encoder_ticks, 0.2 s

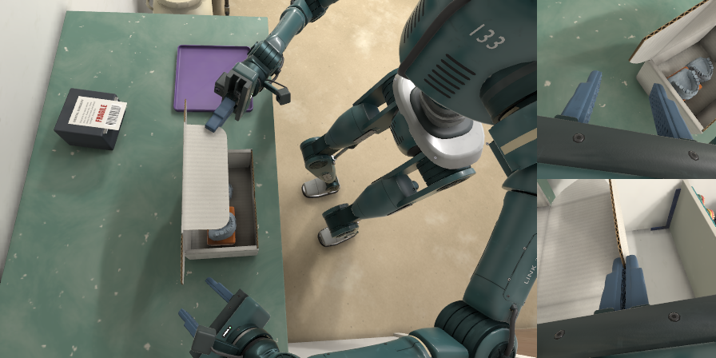R joints 25 30 -44 111 -165 11 -73, 519 -5 219, 69 72 10, -16 2 99, 2. L joints 49 48 -35 74 94 -67 132, 609 284 160, 44 -63 -64, -82 -58 1, 54. Torso joints 417. Base. Camera 544 308 744, -17 -33 -93, -96 28 8
2337,2390,1545,3315,175,2179,1216,2,2606,2589,1650,2892,3118,1288,3547,54,417,0,0,2048

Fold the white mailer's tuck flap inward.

2307,2364,1543,3214,165,1988,1020,0,2607,2587,1649,2891,3117,1287,3547,54,417,0,0,2048
